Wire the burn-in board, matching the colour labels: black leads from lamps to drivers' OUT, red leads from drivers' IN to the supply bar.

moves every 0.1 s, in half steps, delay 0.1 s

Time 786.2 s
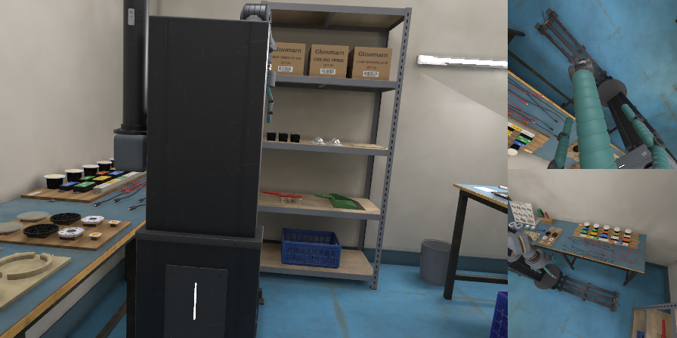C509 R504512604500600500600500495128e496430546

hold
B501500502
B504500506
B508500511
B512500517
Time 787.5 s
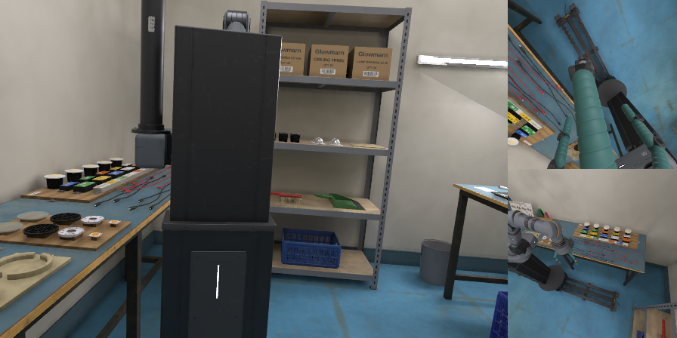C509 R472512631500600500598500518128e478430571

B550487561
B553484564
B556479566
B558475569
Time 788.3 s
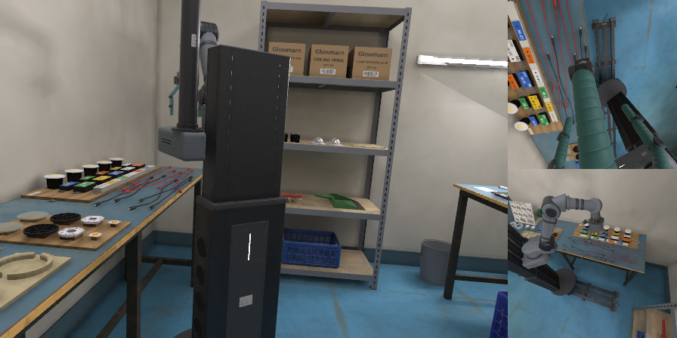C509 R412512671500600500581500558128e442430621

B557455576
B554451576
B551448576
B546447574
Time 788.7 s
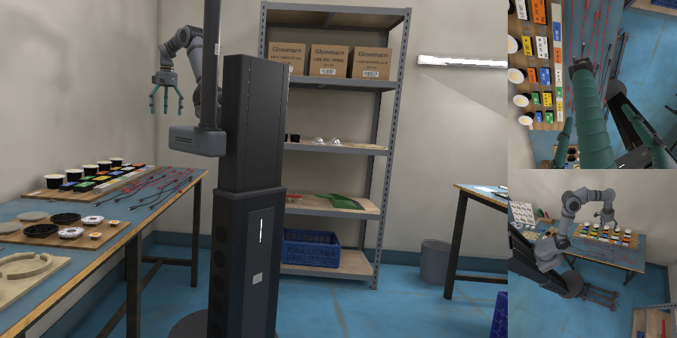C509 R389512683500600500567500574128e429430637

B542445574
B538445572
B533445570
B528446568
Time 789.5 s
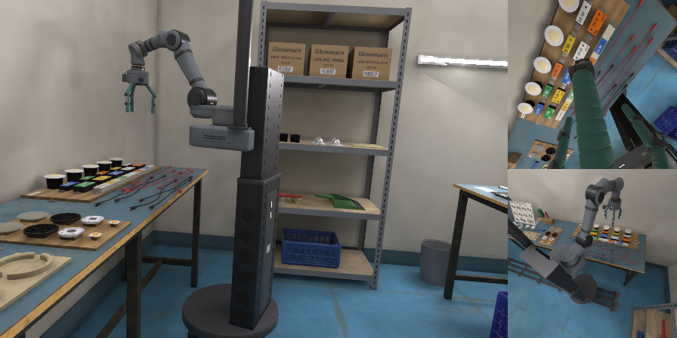C509 R352512689501600500529500596128e406430666

B510462549
B507466545
B504470540
B503474535
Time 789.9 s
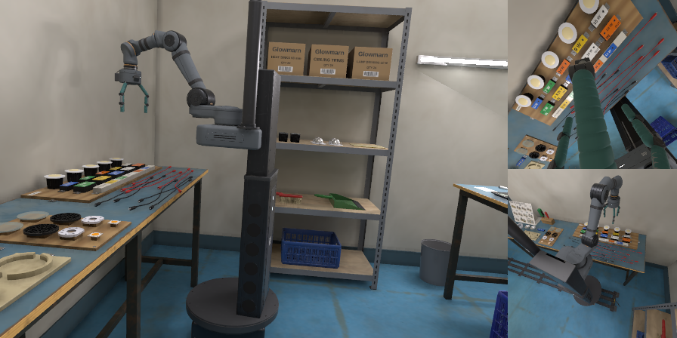C509 R346512685501600500515500599128e402430670

B503479529
B502483524
B500486519
B500491514
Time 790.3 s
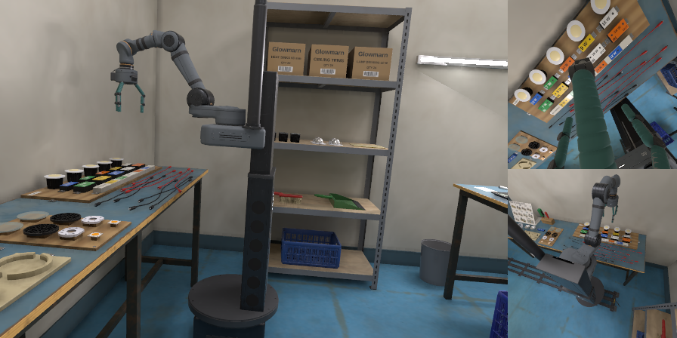C509 R343512682501600500508500600128e401430672

B501495508
hold
hold
hold
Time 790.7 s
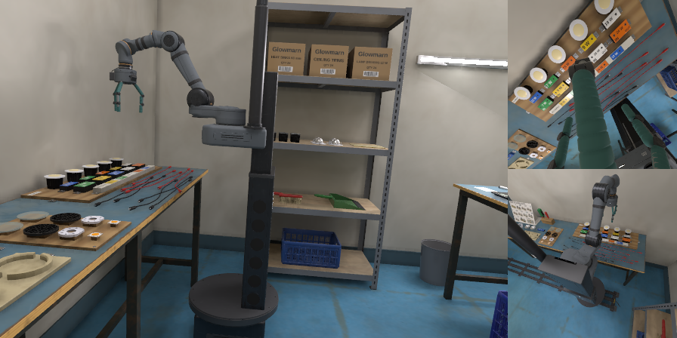C509 R343512681500600500506500600128e400430672

hold
hold
hold
R500504500
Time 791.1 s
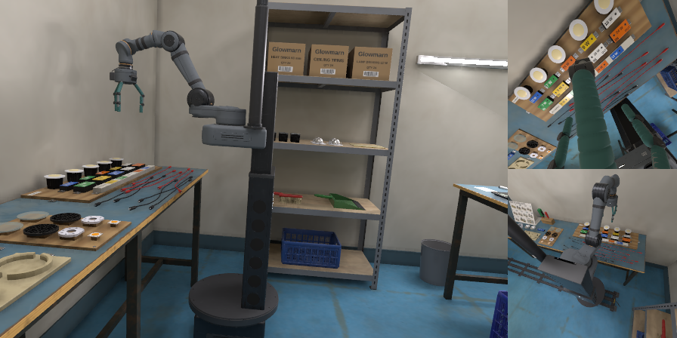C509 R343512681500600500506500600128e400430672

R500516500e500516500
R500530500e500532500
R500540500e500540500
R500546500e500540500
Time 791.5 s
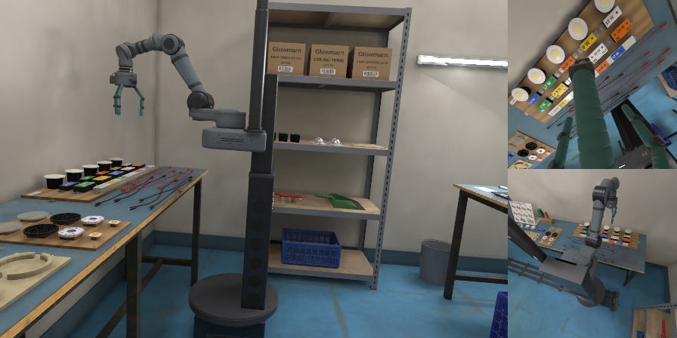C509 R343518681500600500506500600128e400435672

R500550500e498542500
R500544500e500542500
R500544500e500542500
R500542500e500540500
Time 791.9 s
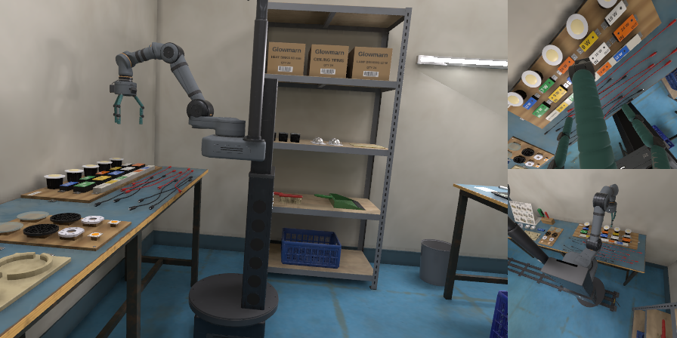C509 R343529681500600500506500600128e400445672

R500538500e500540500
R500536500e502540500
R500538500e502540500
R500542500e500540500
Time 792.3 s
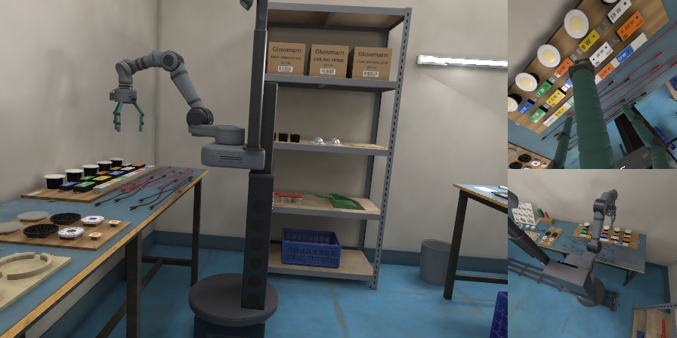C509 R343536681500600500506500600128e400451672

R500540500e500540500
R500540500e500540500
R500540500e500540500
R500538500e500540500
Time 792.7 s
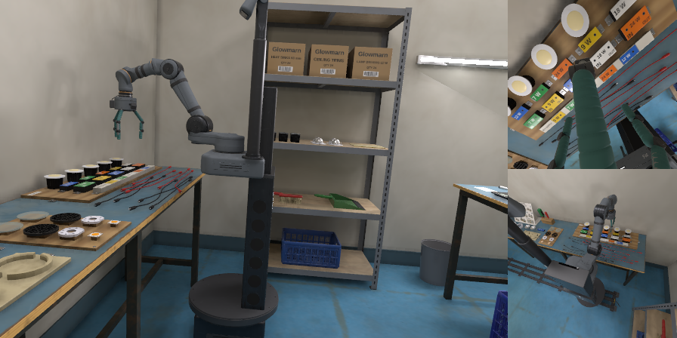C509 R343547681500600500506500600128e400463672

R500528500e502538500
R500516500e502530500
hold
hold
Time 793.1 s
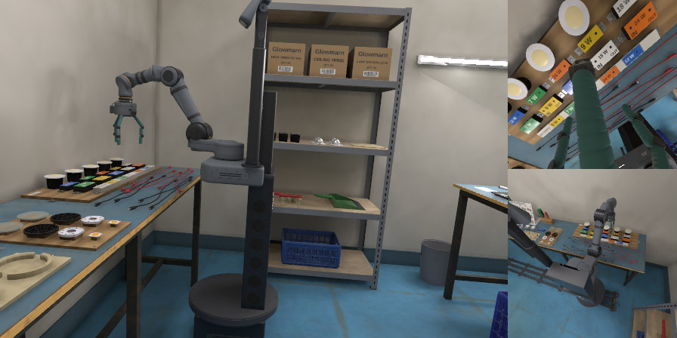C509 R343551681500600500506500600128e401469672

hold
hold
hold
R511506516503494493460
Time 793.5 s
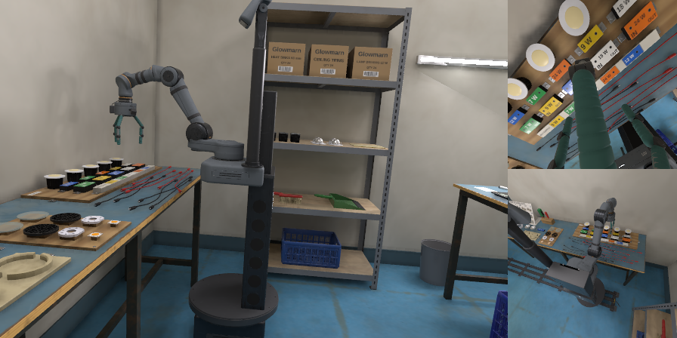C509 R343551681500600500506500600128e400468672

R523512539508486485460
R534520561515478477460
R543524576520472472460
R547524579521470470460
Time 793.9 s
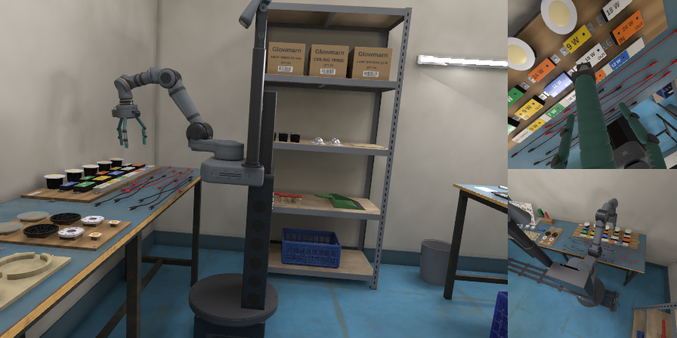C509 R350554694515598511490491599107e396472675

R548524581524470472460
R548526581526470473460
R547526579528470473460
R546524580530468475460
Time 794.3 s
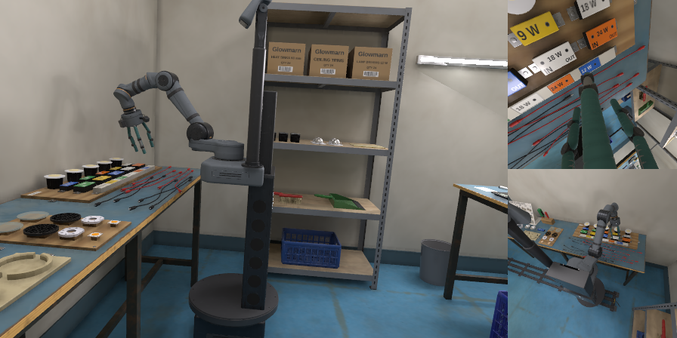C509 R361560711530590533465478591071e393474676

R547524579531468477460
R547524579531470481462
R547526579534470482500
R549526579534468482500
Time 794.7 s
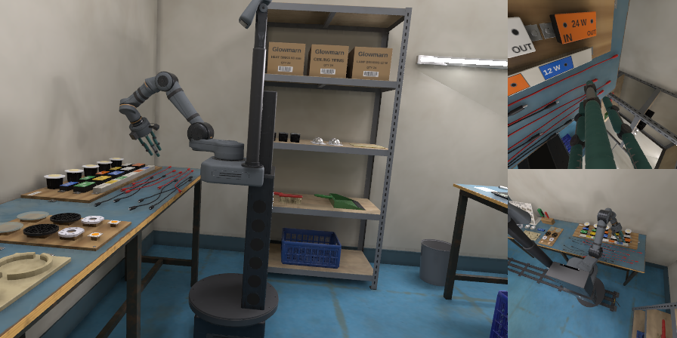C509 R370565727532576557444467576040e393474676

R547526575532470485500
R541524566529474489500
R533518553525478494500
R524514537517484495500
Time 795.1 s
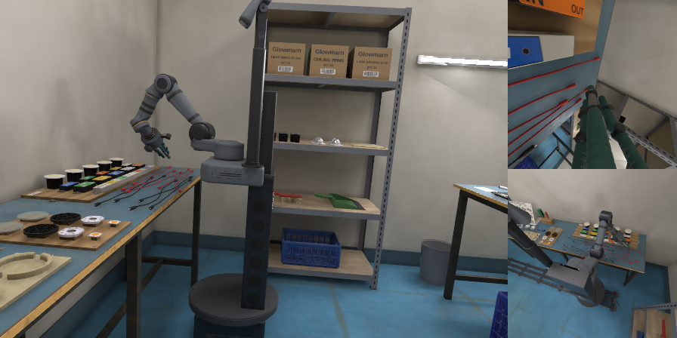C509 R381570744524555580425458551024e391478680

R518510523512490496500
R510506513506494499500
hold
R500500500
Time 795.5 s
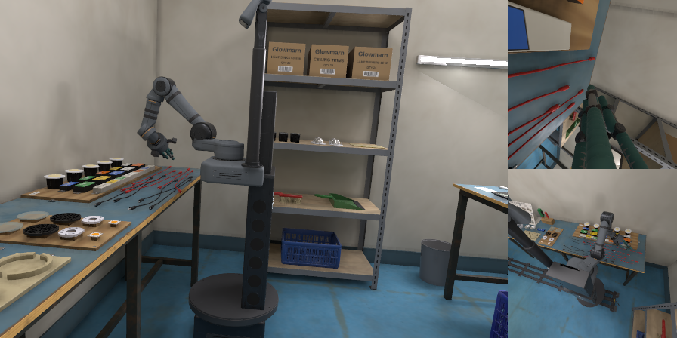C509 R383571747520550584421457544024e390480682

hold
R502504500
R510524498
R520546497500498500500
R521558494500496500500
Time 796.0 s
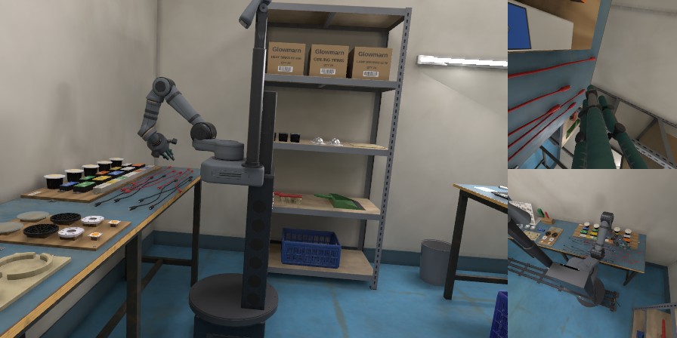C509 R385575747520550584421457544024e387483682

R519558495
R513548496
R508538497
R502528500
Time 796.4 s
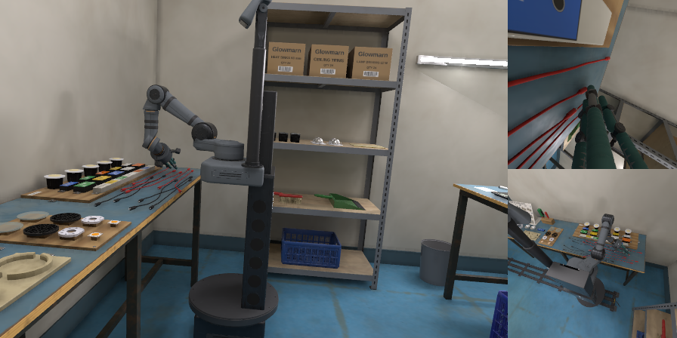C509 R388587746519550585421457543024e380492683

R500518500
R500508500
R500508500
hold
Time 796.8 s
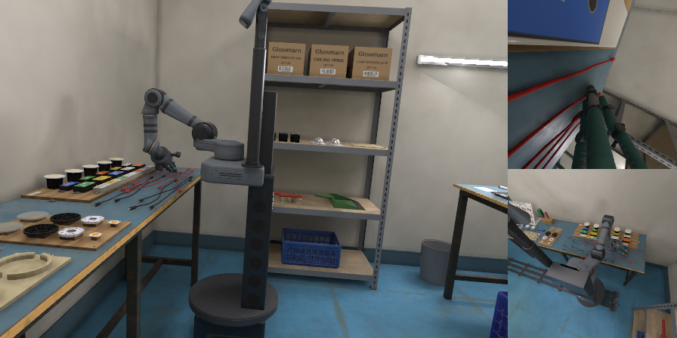C509 R388589746519549585421456543024e379494683

hold
R500508500496498499490
R500508500496498499490
R500508500498500500490
R496506501498500500481
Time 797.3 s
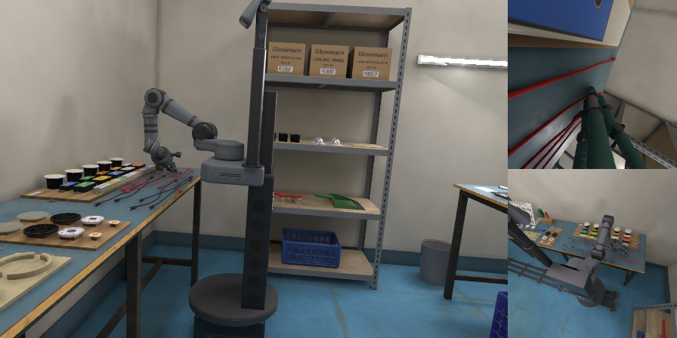C509 R389589746519550585421457543015e379494683

hold
hold
hold
hold
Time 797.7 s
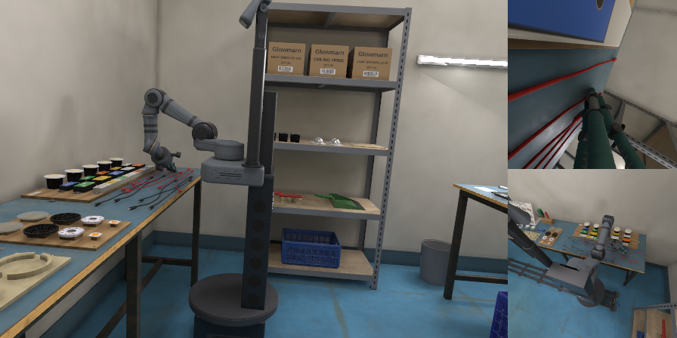C509 R389590746519550585421457543013e379494683

R496498513
R495490531500496500500
R500482559500494500500
R499478581500492502500
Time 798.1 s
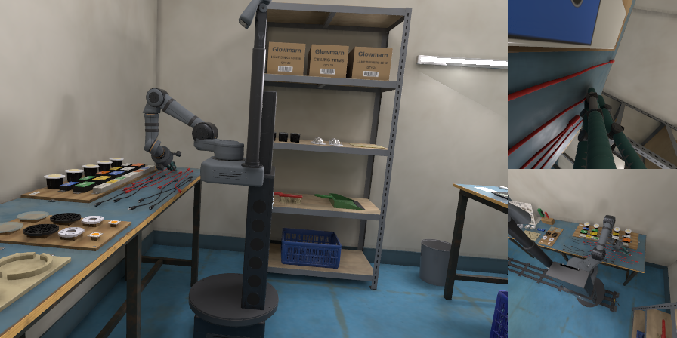C509 R388588752517550585419457541013e383492689

R498484598500492502500
R494498600502490500500
R495508594502490500500
R497514578502492500500
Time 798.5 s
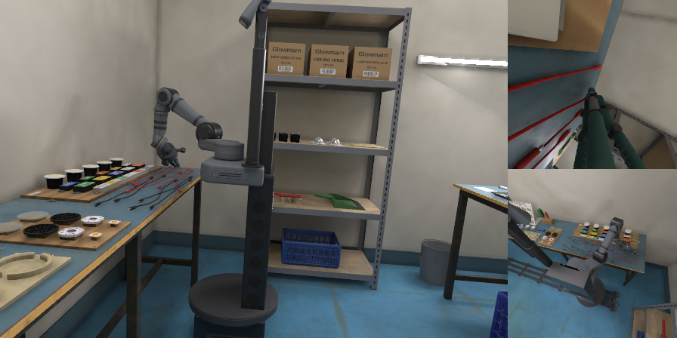C509 R387586771512550586418457537013e389491702

R497514557500494500500
R496512539500494500500
R498508525
hold
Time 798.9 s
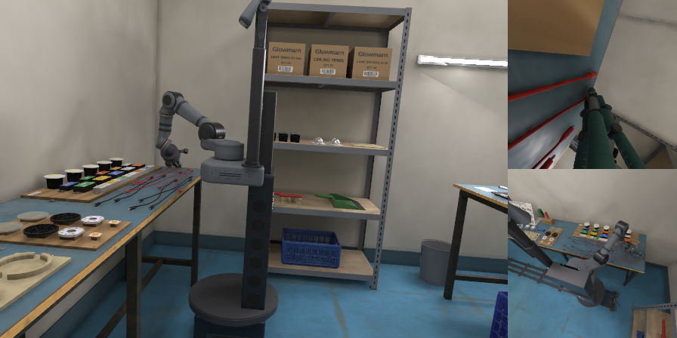C509 R387589783509550586416457533013e393495713

hold
hold
hold
R500500500500500500510
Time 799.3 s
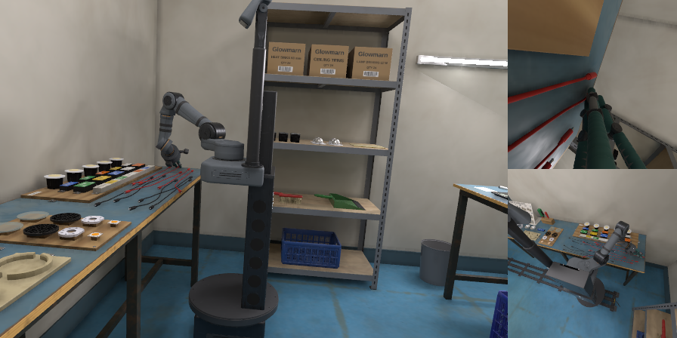C509 R387589784508550586416457533013e394495713

hold
hold
hold
R499500496
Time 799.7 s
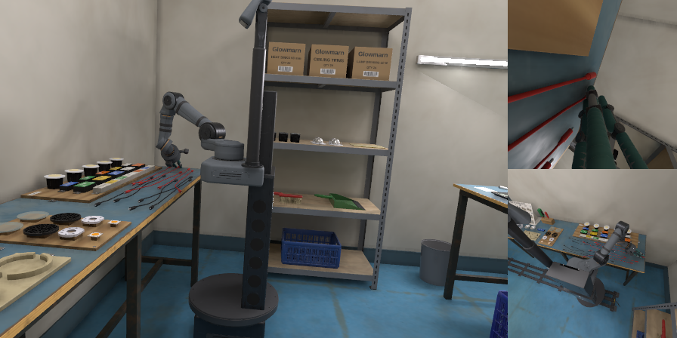C509 R387589784508550586416457533023e394495713

R494488479
R491474455
R485464423
R481462398500498500500
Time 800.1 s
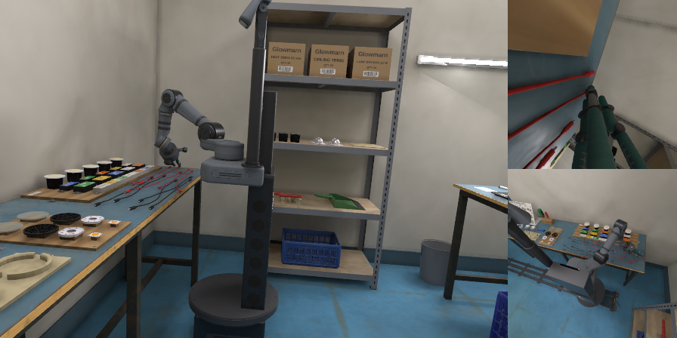C509 R386585777508550586416457533024e393492709

R479470384
R479480382
R479484382
R479486382
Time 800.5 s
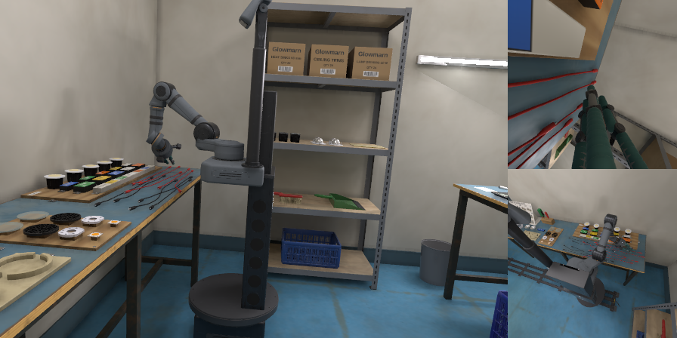C509 R380579748507550586416457532024e387484683

R479486382500500500500
R478486380
R476486380
R477488382500500498500
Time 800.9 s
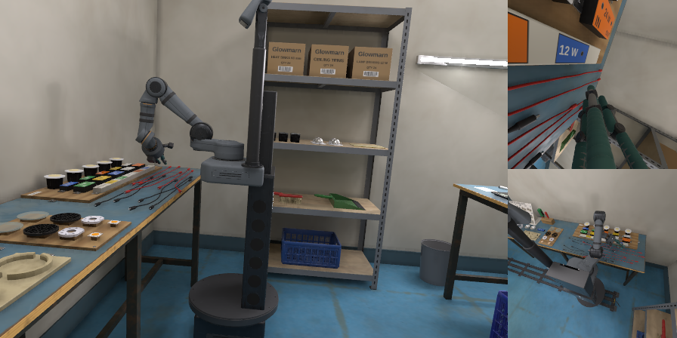C509 R375575722506550587416456531024e385481660

R479488382
R479486382
R481488396498500500500
R484492417
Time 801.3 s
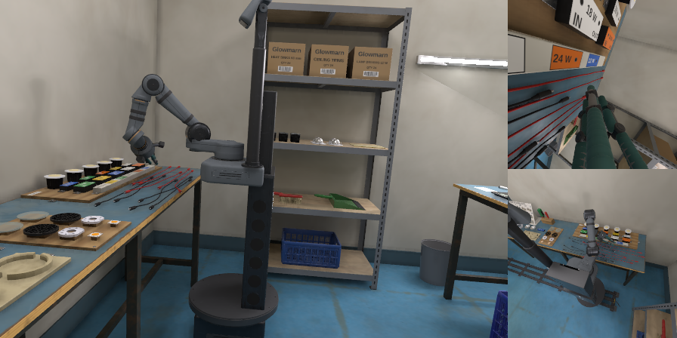C509 R371572697505550586415457530024e386480641

R489494443500500500500
R492496461
R497500480
R499500494
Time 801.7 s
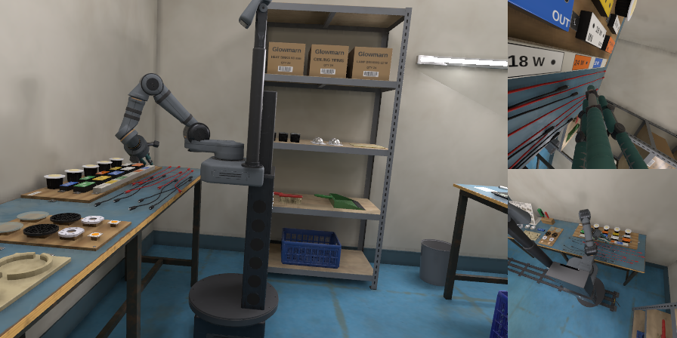C509 R369571688505550586415457530024e387481635

hold
hold
R510524498500498500500
R520548497500496500500
